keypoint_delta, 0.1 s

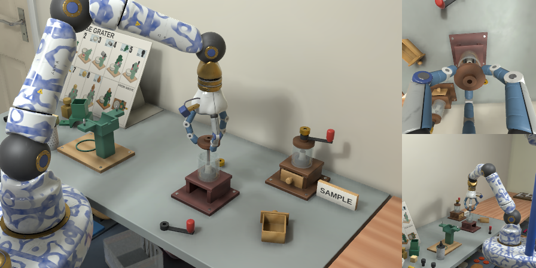R 20 679 1225, 0 100 0, -29 0 96, 51, tips 0 -33 146, 29 17 146, -29 16 146. Base. Camera 1708, 0 47 88, 100 0 0

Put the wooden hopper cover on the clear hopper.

R499505500496500513505501485t500512496i483491494m516493494
